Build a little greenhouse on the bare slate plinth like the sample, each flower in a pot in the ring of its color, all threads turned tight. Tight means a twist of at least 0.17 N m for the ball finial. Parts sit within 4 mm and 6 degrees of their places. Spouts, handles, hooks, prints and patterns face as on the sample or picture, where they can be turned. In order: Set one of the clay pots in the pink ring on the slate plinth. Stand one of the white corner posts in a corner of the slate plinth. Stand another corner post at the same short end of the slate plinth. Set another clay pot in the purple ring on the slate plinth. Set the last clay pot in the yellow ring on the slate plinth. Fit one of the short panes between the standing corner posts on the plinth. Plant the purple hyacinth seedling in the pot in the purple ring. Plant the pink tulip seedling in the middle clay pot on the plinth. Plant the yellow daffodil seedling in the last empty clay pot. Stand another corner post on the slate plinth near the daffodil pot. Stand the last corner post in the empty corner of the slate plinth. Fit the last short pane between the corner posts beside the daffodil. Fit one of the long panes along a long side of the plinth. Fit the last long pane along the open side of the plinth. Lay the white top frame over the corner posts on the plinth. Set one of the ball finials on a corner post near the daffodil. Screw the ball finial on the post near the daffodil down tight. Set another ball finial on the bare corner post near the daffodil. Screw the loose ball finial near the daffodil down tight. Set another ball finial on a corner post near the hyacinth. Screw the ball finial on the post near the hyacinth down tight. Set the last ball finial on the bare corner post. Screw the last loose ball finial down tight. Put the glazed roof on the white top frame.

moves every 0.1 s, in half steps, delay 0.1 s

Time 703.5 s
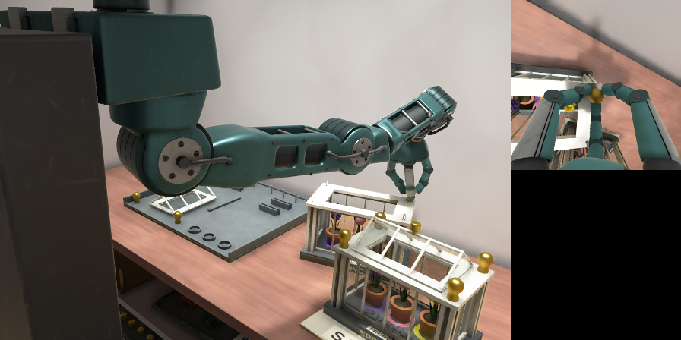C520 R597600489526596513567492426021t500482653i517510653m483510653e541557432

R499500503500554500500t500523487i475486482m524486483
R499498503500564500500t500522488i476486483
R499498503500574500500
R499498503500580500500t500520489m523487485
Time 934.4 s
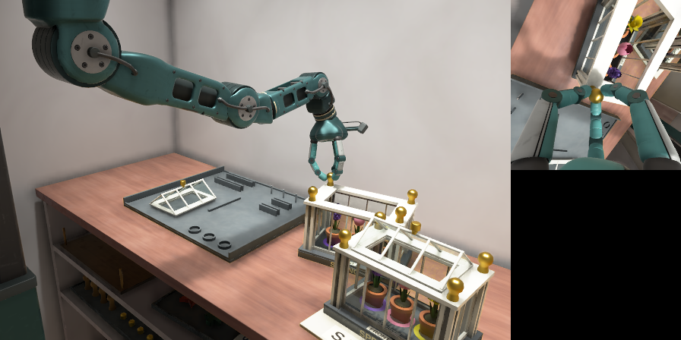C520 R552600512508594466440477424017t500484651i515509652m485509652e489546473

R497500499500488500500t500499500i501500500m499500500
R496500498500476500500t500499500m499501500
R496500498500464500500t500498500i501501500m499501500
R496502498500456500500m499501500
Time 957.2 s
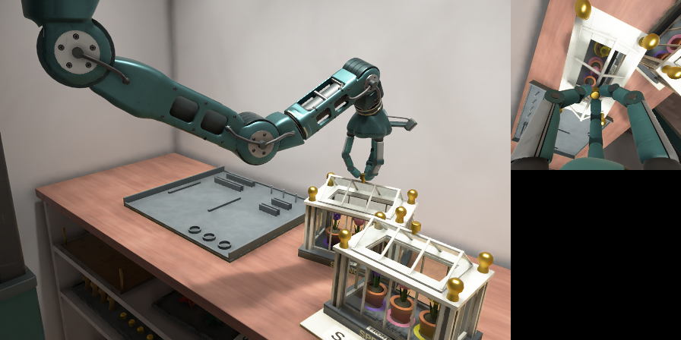C520 R567587485502600500436501423016t500483653i513507653m485508653e499557448

Rt500493500i508505500m493504500
Rt500494500m494503501
Ri506503500m496502501
hold
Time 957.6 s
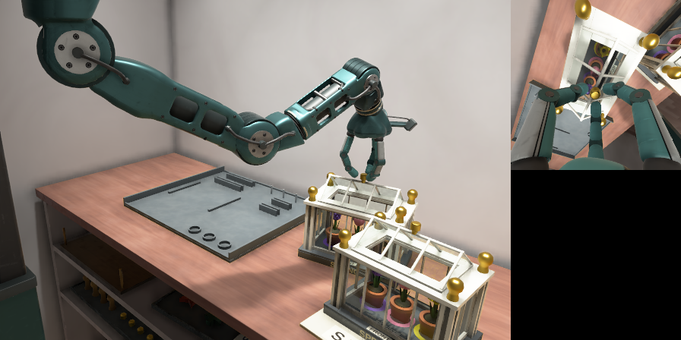C520 R567587485502600500436501423029t500477653i520511653m480512652e499557448

hold
hold
R500490500
R500476500
R500456500
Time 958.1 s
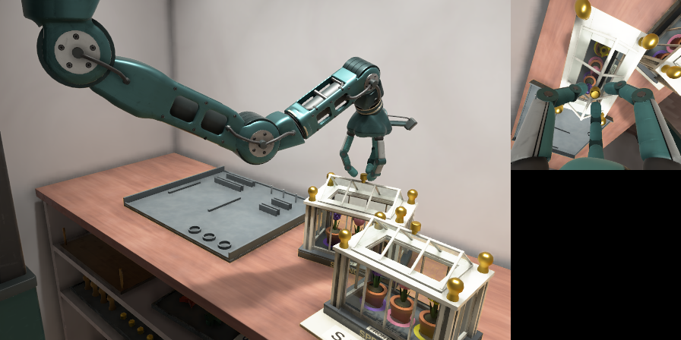C520 R567586485502600500436501423031t500476653i521512653m479512653e499557448

R498444501
R498442501
R500448500
R500462500
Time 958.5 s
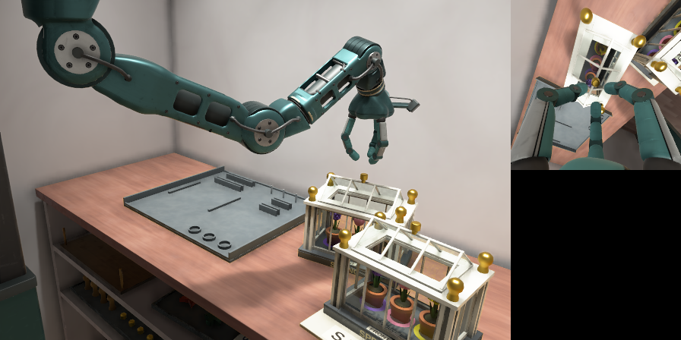C520 R567575485502600500436502423031t500476653i521512653m479512653e502552449

R500476500
hold
hold
hold
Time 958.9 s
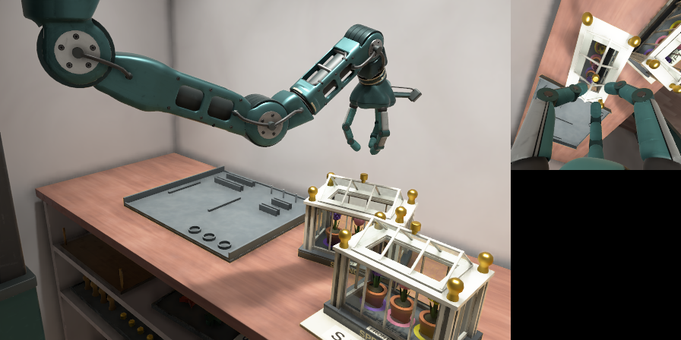C520 R567571485502600500436501423031t500476653i521512653m479512653e503549450

R500500500
hold
hold
hold
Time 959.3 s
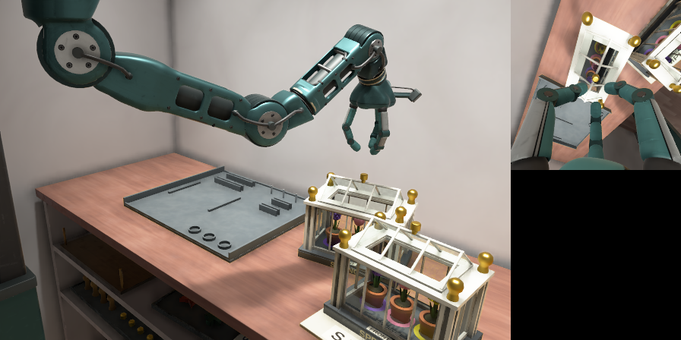C520 R567571485502600500436501423031t500476653i521512653m479512653e503549450

hold
hold
hold
hold
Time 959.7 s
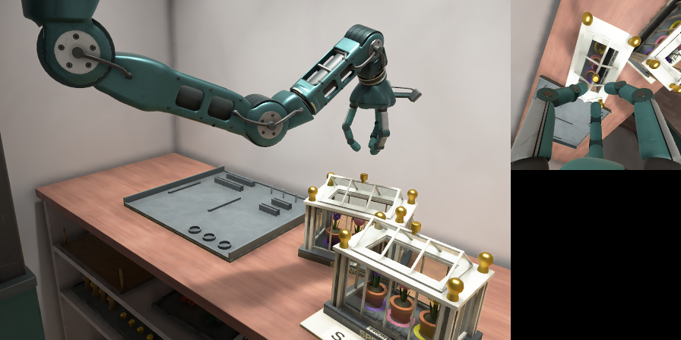C520 R567571485502600500436501423031t500476653i521512653m479512653e503549450

done
